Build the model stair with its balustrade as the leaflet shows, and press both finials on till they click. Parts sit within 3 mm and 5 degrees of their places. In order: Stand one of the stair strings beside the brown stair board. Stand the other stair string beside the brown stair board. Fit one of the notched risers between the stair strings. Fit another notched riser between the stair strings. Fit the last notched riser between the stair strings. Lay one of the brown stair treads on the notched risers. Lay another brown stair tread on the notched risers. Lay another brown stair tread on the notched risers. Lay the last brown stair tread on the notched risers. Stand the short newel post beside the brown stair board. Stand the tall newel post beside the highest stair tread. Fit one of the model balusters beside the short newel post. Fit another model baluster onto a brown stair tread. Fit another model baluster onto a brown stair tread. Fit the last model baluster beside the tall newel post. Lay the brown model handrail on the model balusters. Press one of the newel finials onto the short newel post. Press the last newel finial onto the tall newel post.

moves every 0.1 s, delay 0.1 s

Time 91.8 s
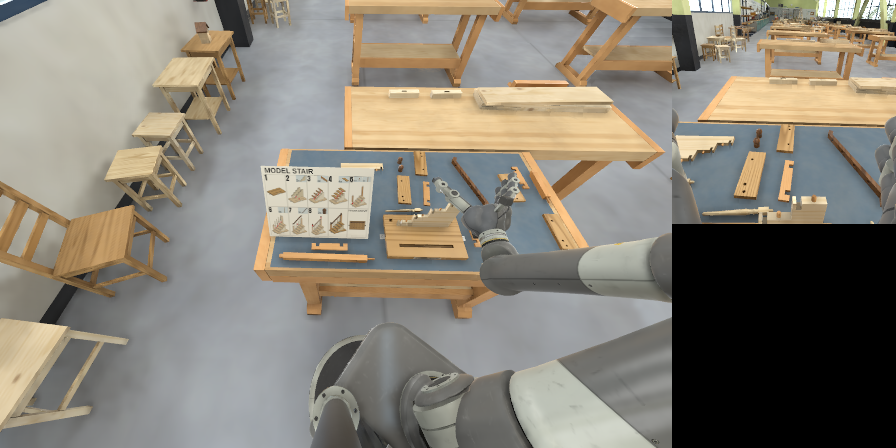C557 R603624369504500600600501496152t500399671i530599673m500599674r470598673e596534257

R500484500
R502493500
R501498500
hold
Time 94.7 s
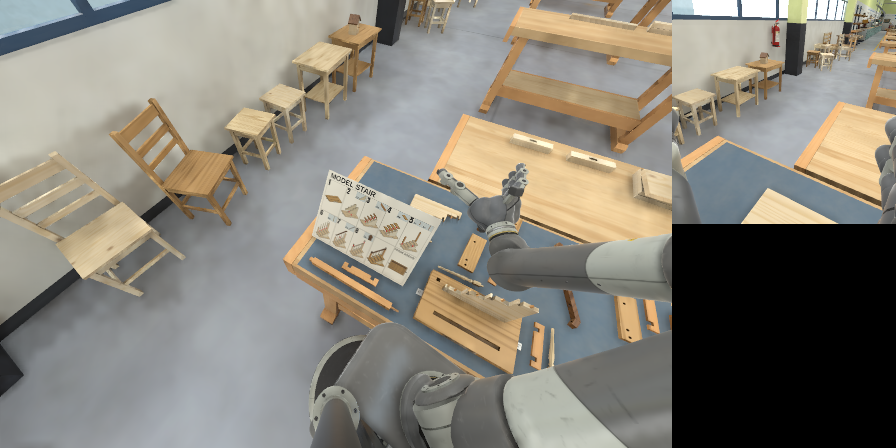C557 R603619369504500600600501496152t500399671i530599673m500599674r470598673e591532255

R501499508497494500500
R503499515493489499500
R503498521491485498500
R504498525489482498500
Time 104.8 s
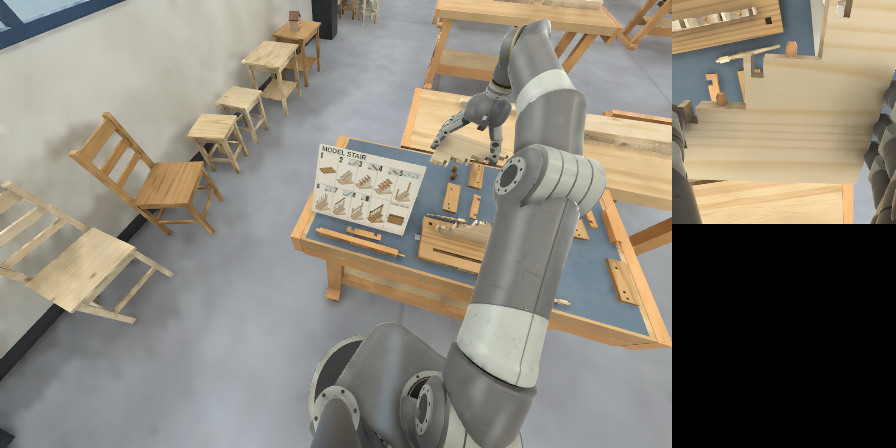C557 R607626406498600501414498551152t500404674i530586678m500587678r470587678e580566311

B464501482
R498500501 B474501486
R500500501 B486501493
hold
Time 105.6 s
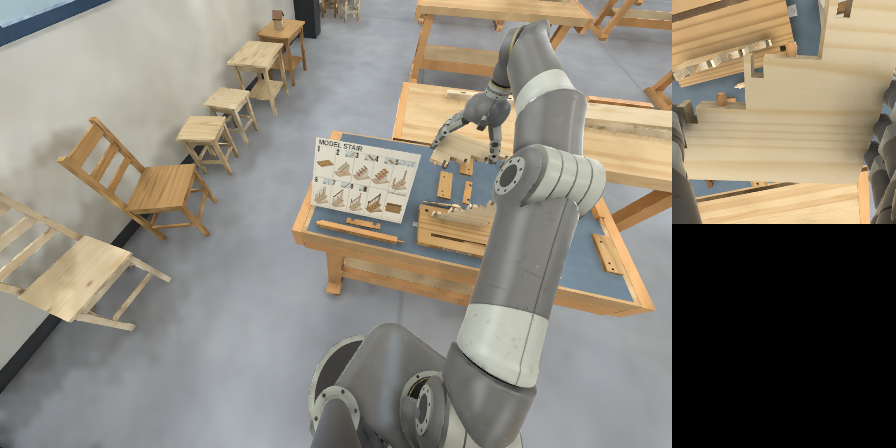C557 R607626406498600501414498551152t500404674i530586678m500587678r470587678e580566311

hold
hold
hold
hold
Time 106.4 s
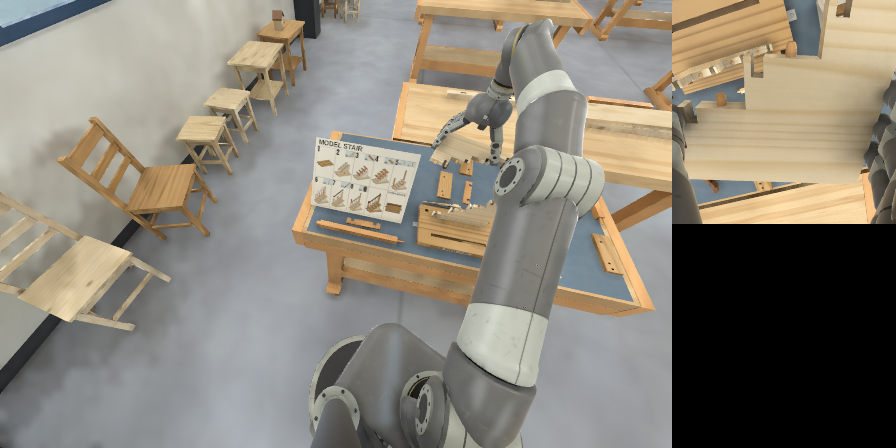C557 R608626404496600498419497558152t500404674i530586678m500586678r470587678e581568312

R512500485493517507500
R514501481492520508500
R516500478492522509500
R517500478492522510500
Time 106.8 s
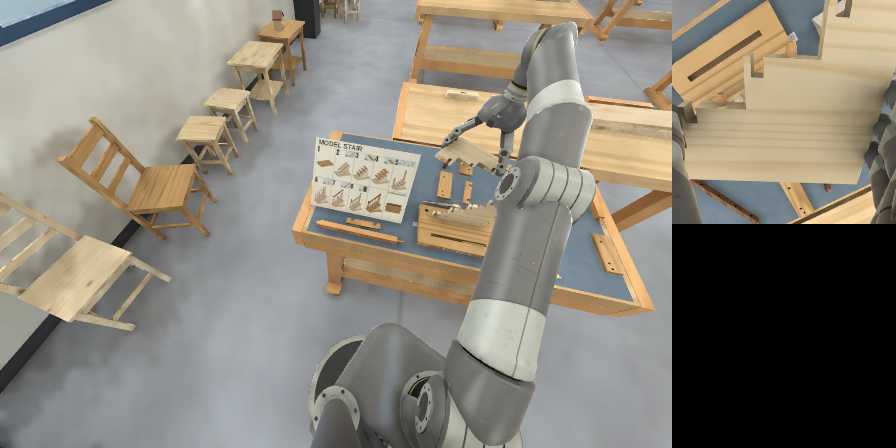C557 R614626396482598491440497580152t500404674i530586678m500586678r470587678e588575313

R516500478492522511500
R515502478493523512500
R515501476495523512500
R516500475496522512500
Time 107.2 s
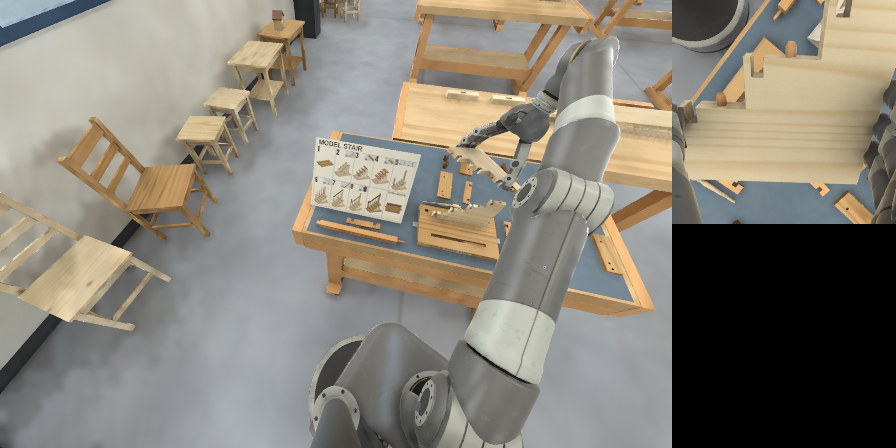C557 R621626386462592491471498596152t500404674i530586678m500586678r470587678e597575308

R516500477498522512500
R515502480499522513500
R513505481500521513500
R511510483500521512500
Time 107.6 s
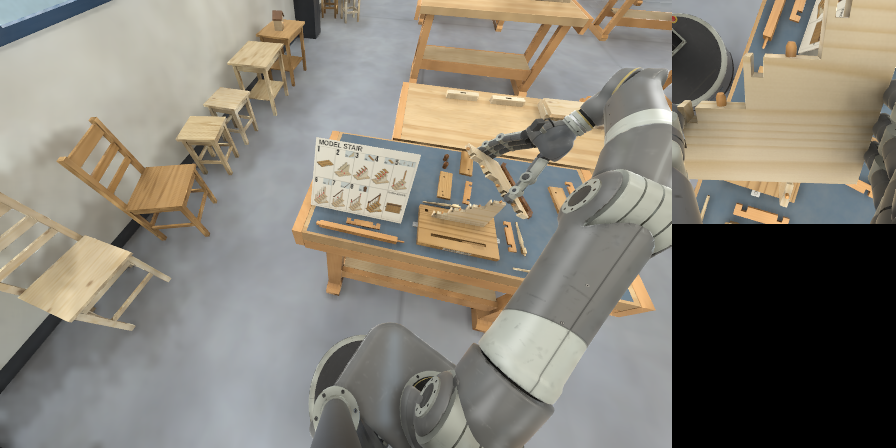C557 R627627378444583505505498600152t500403674i530586678m500586678r470587678e605566296

R509515487501521511500
R507519489503522511500
R505522490504522511500
R505525491505522511500
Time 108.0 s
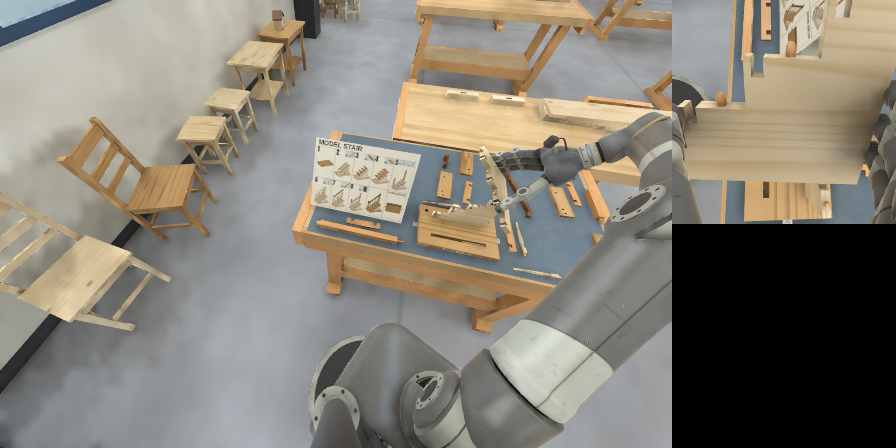C557 R630635373436571528538498593152t500403674i530586678m500586678r470587678e608558286

R505527491507524511500t500535511i500479505
R504528491508525511500
R503527490509524511500e503491483
R502527491509523509500e504494485
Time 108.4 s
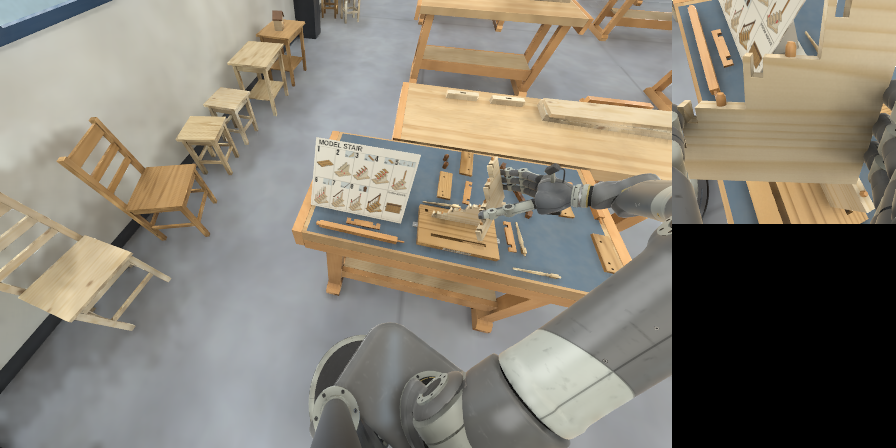C557 R631647370440555558569499572152t500403674i530586678m500586678r470586678e610554278

R502527492509523508500e507496485
R502526492510522507500
R502526492511522506500
R502526492512523505500
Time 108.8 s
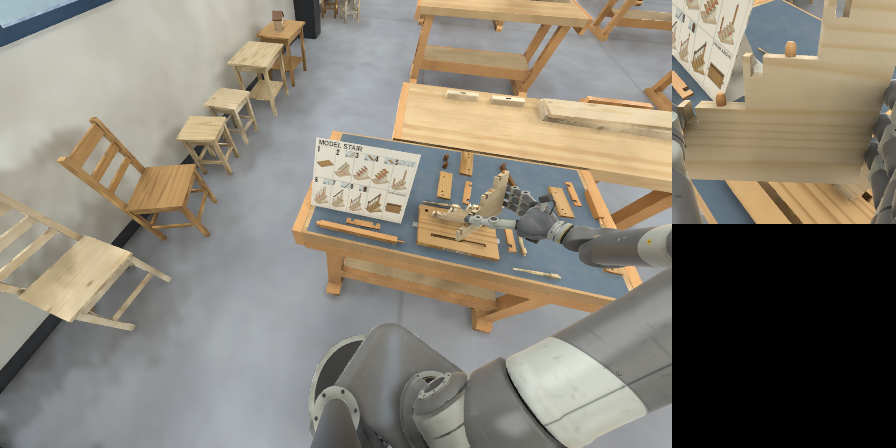C557 R633659367459538583590500544152t500403674i530586678m500586678r470586678e615554271

R501526492512523504500
R500527493512522503500
R500527494512522502500
R501527494512523501500
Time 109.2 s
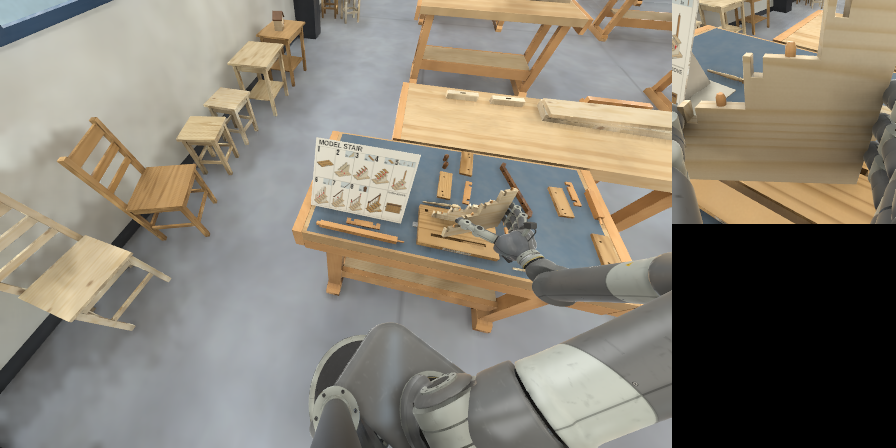C557 R634670364489520597599500511152t500403674i530586678m500586678r470586678e624563268

R501527494512522500500
R500527495512520500500
R500528497509516499500
R500528498507512499500
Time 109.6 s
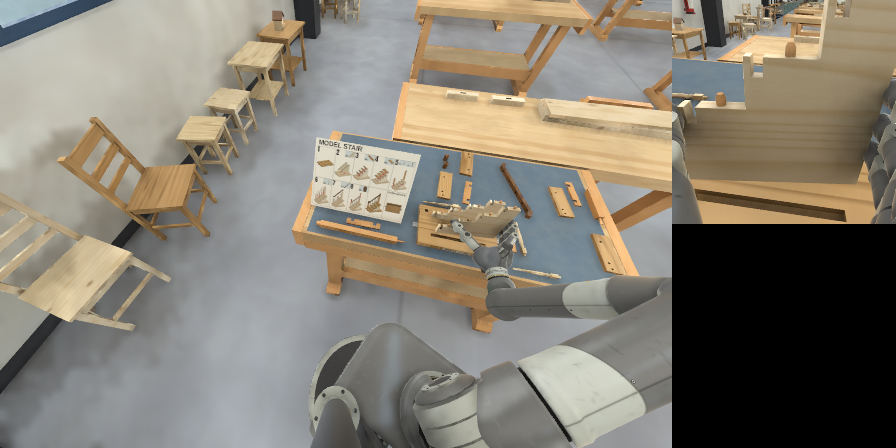C557 R635682362519505598598500481152t500403674i530586678m500586678r470586678e635584269

R500524498505507500500
R500520499502503500500
R500514500501501500500
R499509500
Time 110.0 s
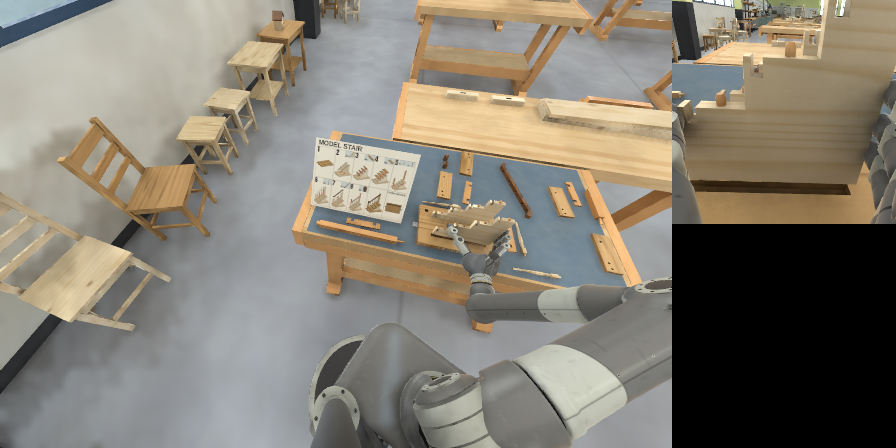C557 R636691362525500597597500475152t500403674i530586678m500586678r470586678e639598270

hold
hold
hold
R500500501
R501500502
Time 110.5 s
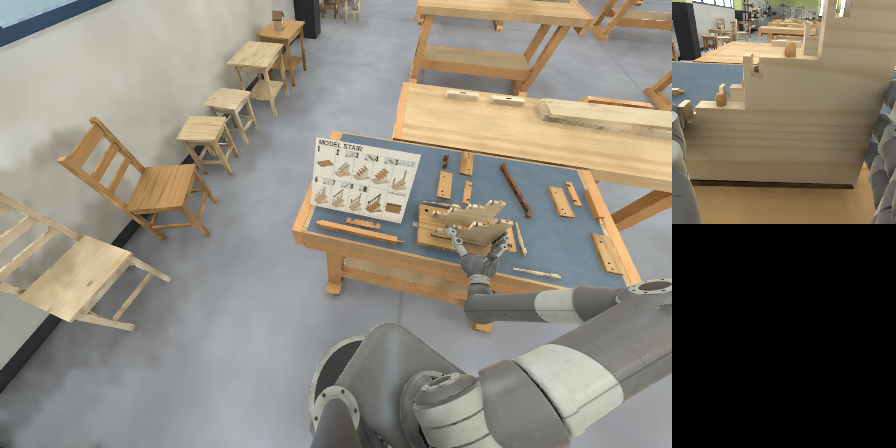C557 R636692362525500597597501475152t500403674i530586678m500586678r470586678e639599271

R501500502498500501500
R500500502496500502500
R499500502495500503500
R500500502495500503500
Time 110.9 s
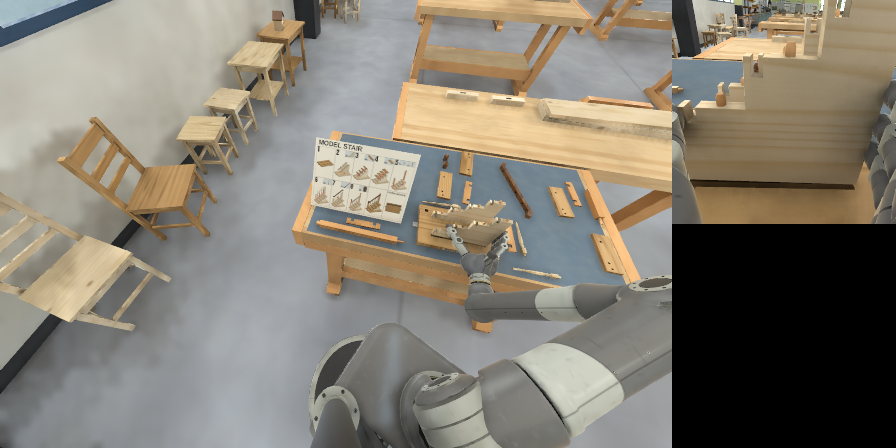C557 R636692363525504597597502475152t500403674i530586678m500586678r470586678e638595272

R500501501
R499502500
R500503500
R500503501t500534511i500478505
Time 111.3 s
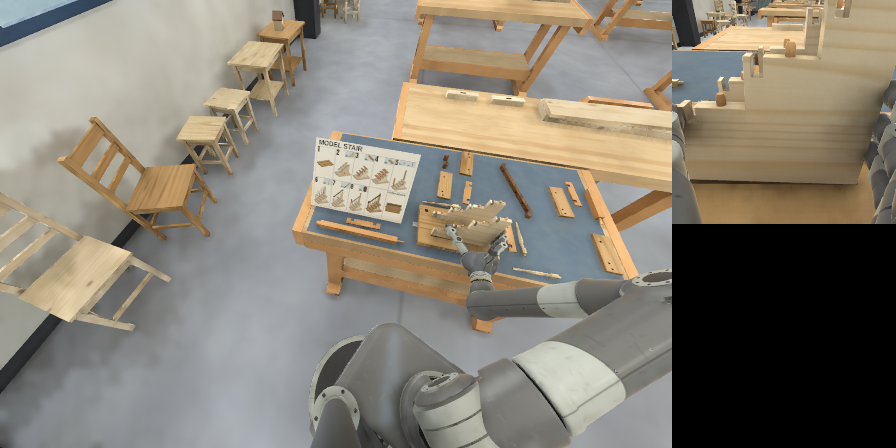C557 R636693363525508596597503475152t500403674i530586678m500586678r470586678e637594273

R500502501
R500501502
R500501502
R500501502
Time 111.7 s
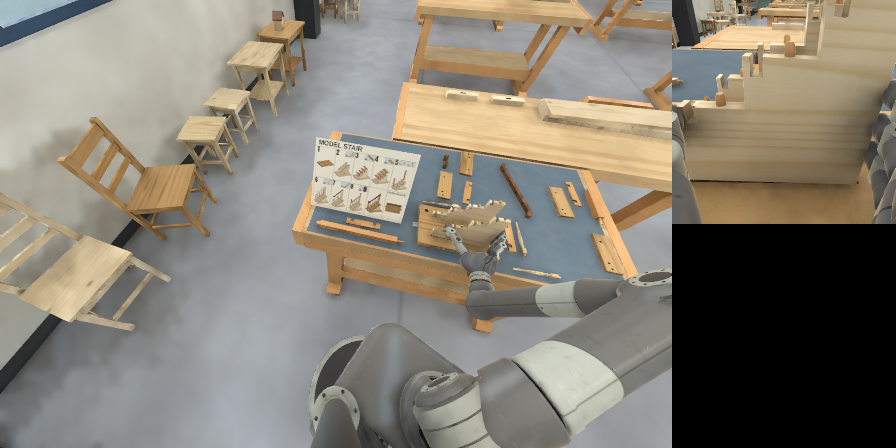C557 R636694364525508596597502475152t500403674i530585678m500586678r470586678e637594274

R501501500501500500500
R502501497503500500500
R503501496504500499500
R502502497504500499500
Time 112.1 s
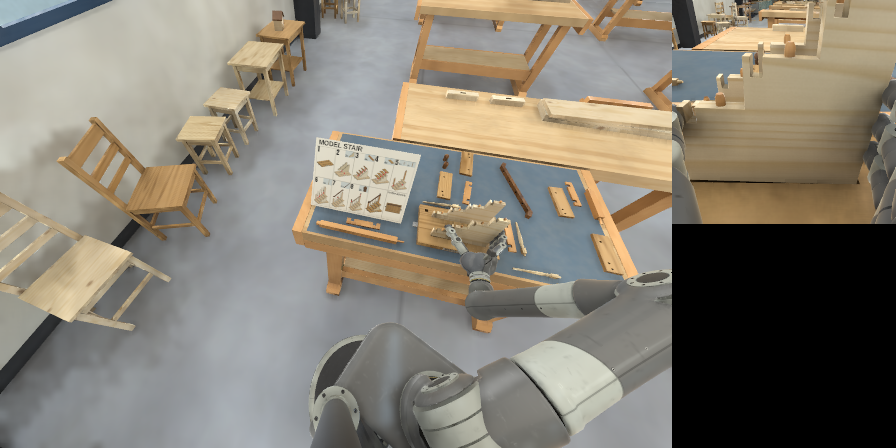C557 R637695363525506597597503475152t500403674i530585678m500586678r470586678e638597272

R500502498503500499500
R499502498502500498500
R499502499502500497500
R498502499
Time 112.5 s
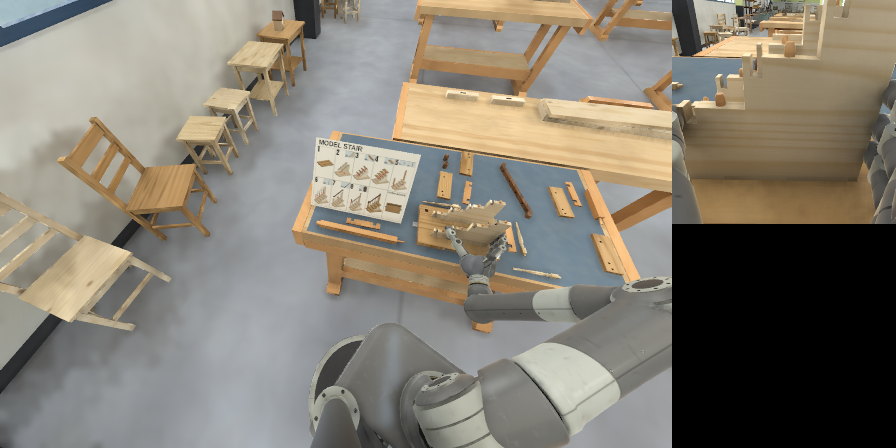C557 R637695362525501597597501475152t500403674i530585678m500586678r470586678e639601272

R499501499501501499500
hold
hold
R500501500
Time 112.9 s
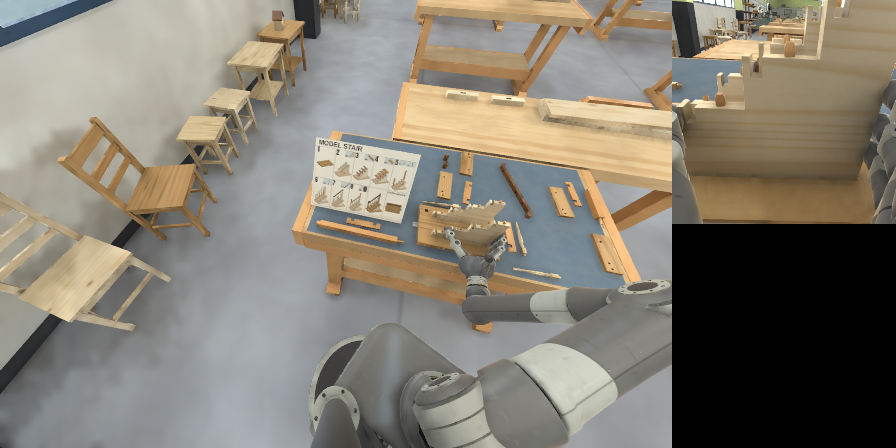C557 R636696362525499597597500475152t500403674i530585678m500586678r470586678e640603271

R500502499
R499502499499501500500
R499502499
R499501499499501501500
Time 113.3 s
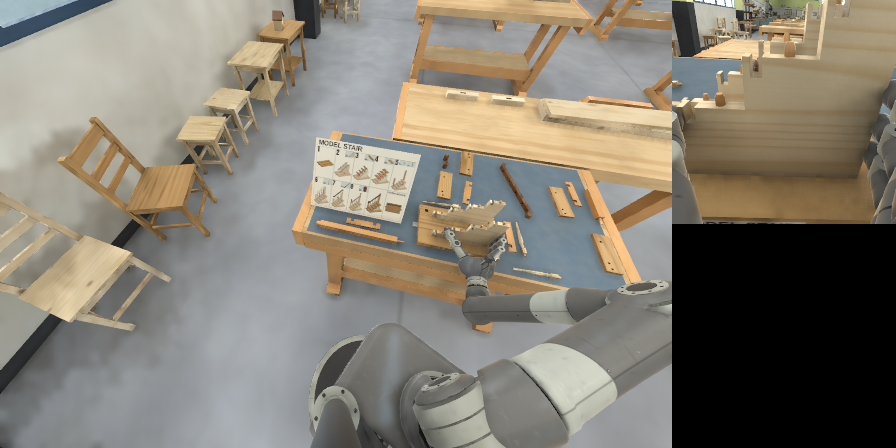C557 R636697362525500597597500475152t500403674i530585678m500586678r470586678e640603272

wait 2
Rt500526509i500484504m500487503r500488503
Rt500508504i500495502m500496502r500496502
Rt500499500i500501500m500501500r500501500
Rt500498499i500502500m500502500r500502500
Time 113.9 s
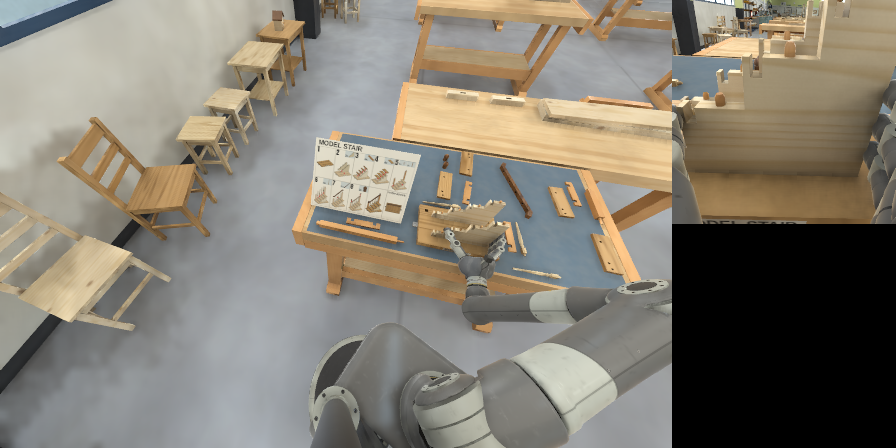C557 R636697362525500597597500475152t500401673i530587678m500587678r470587678e640603272

R500500500500500500500t500497498i500503500m500503500r500503500
R500500500t500496497i500504500m500504500r500504500
Rt500494495i500510495m500510495r500510495
Rt500498498i500508496r500508496
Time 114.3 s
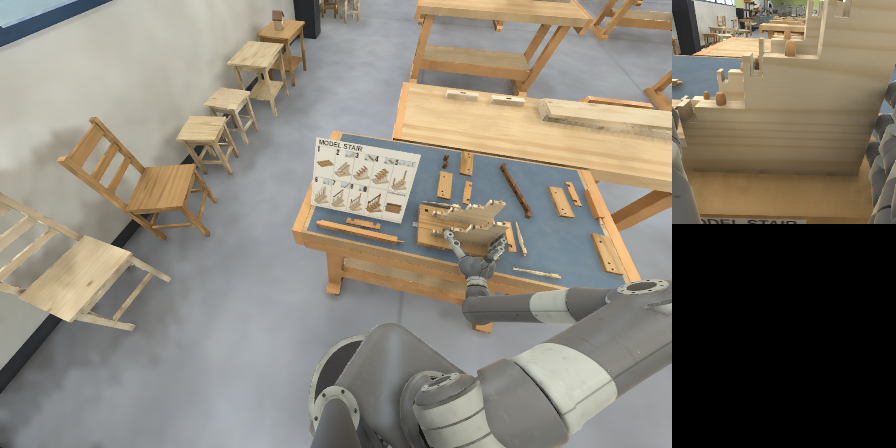C557 R636697362525500597597500475152t500398671i530592677m500592677r470592677e640603272

R500500500t500501500m500506496
hold
hold
Rt500501501
Rt500501501
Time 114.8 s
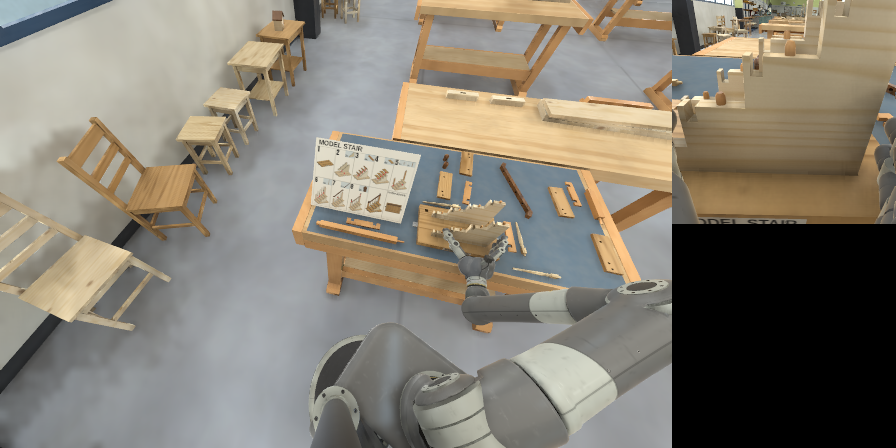C557 R636697362525500597597500475152t500399671i530598674m500598673r470598674e640603272

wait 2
R498499495
R497497488
R495495480
R493494475
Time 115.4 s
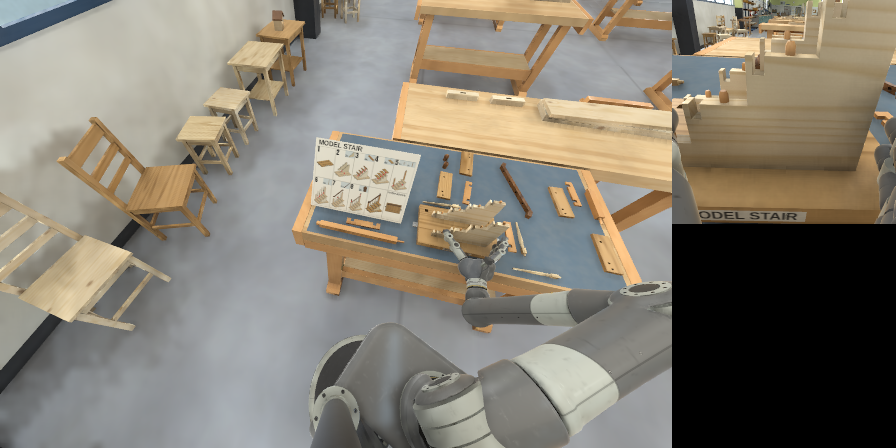C557 R635696358525501597597500475152t500399671i530598674m500598673r470598674e641602269

R495496478
R497497485
R498499493
hold
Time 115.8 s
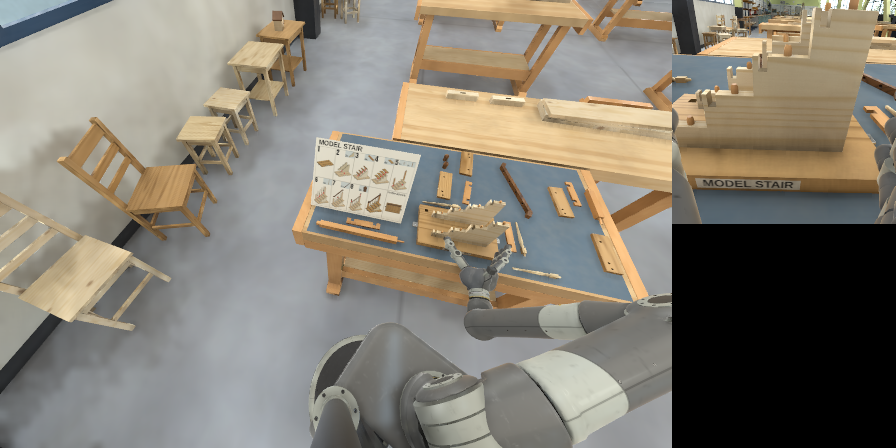C557 R633694350526501597597500474152t500399671i530598674m500598673r470598674e642601264

hold
hold
Ri500501499
Rt500501501i500505498m500499501r500505497
Rt500504502i500514493m500497502r500513493
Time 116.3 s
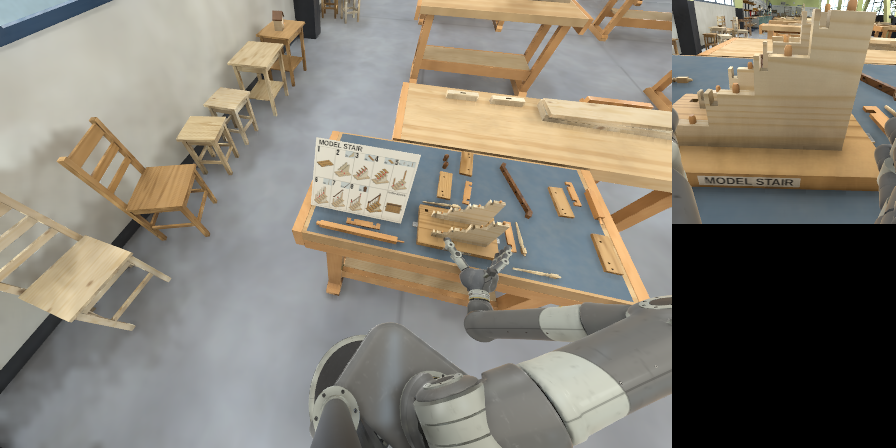C557 R633695350525500597597500475152t500399671i530599673m500598673r470599674e642601264

Rt500507504i500516491m500494504r500517490
Rt500507504i500518488m500493504r500521487
Ri500513491
Ri500509493r500509493
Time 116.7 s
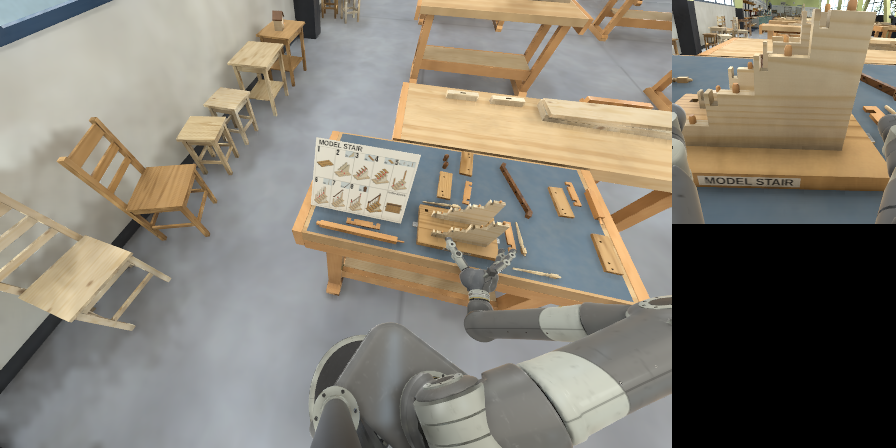C557 R633695350525500597597500475152t500405675i530619661m500592678r470621660e642601264

Rt500502501i500506495r500504497
hold
R500498500t500505500i500502498m500495500
R500493500t500512500m500488500
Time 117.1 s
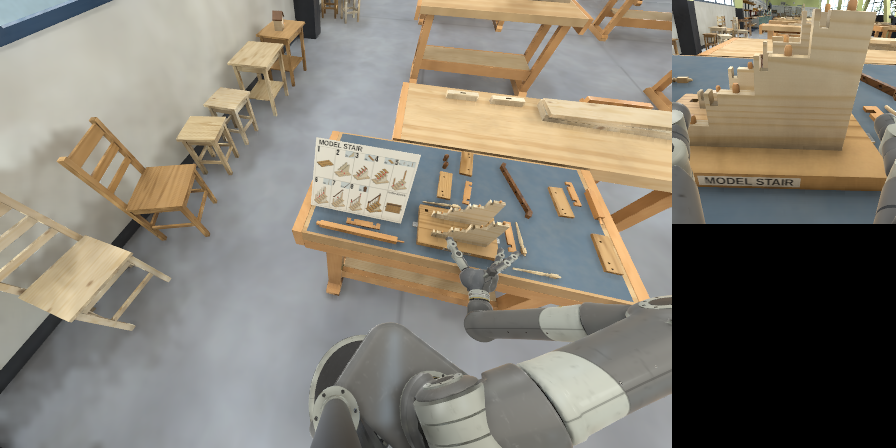C557 R633694350525500597597500475152t500408676i530624657m500589678r470625657e642601264

R500486500m500488500
R500476500t500510499m500489499
R500467500t500508499m500489499
R500456500t500507500m500488500
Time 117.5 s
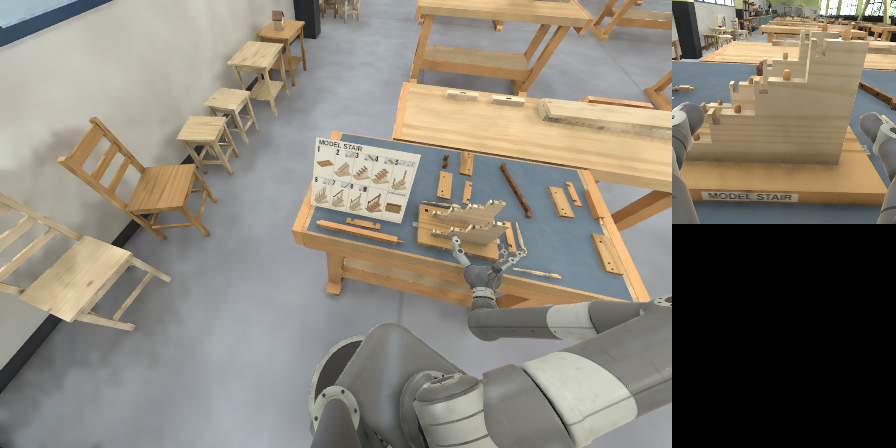C557 R633684350525501597597500475129t500422676i530624657m500573678r470625657e640590264

R500448500t500507500m500487500
R500445500t500507500m500487501
R500444501t500507499m500488500
R500444501t500508499m500488500e465444487
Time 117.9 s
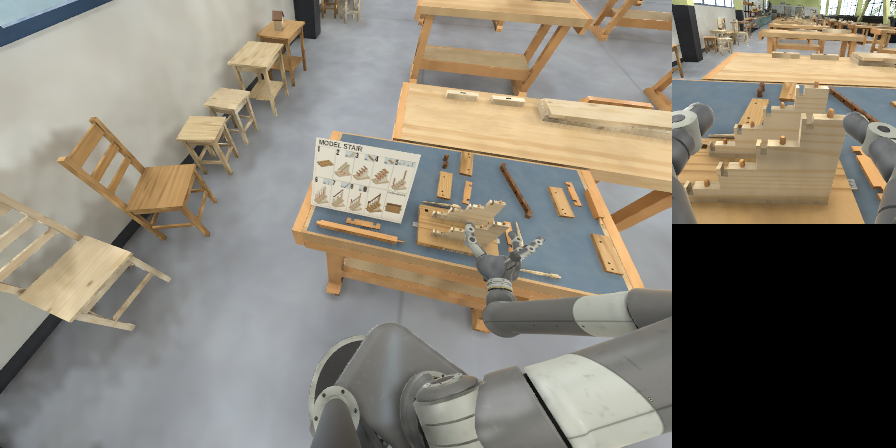C557 R633660350525501597597500475105t500430676i530624657m500558678r470625657e628564261

R500445500t500508500m500488500e461447485
R500452499t500509500m500488494e462456487
R500462500t500510500m500488489e466466489
R501473501t500510500m500487483e475477492
